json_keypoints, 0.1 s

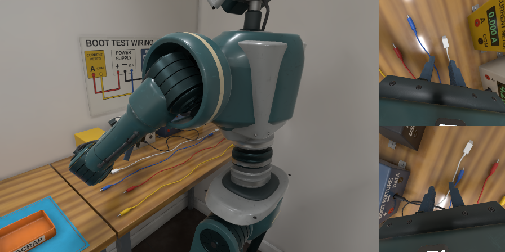R 448 -380 906, 20 -33 -92, -82 -57 2, 32. L 438 102 908, 26 20 -94, 82 -56 11, 32. Base. Camera -241 535 1359, 59 -71 -39, -75 -66 4
{"right": {"points": [424.3, -340.7, 1017.2, 469.3, -365.3, 905.6, 426.6, -394.6, 906.9]}, "left": {"points": [406.2, 77.9, 1020.7, 459.5, 87.4, 910.5, 416.2, 116.6, 904.6]}, "base": [0.0, 0.0, 0.000]}

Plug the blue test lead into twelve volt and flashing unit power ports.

{"right": {"points": [418.0, -355.6, 1016.4, 457.0, -390.2, 905.3, 408.6, -408.7, 906.1]}, "left": {"points": [394.9, 120.8, 1019.8, 445.0, 138.4, 909.0, 396.1, 156.2, 902.1]}, "base": [0.1, 0.0, 0.000]}
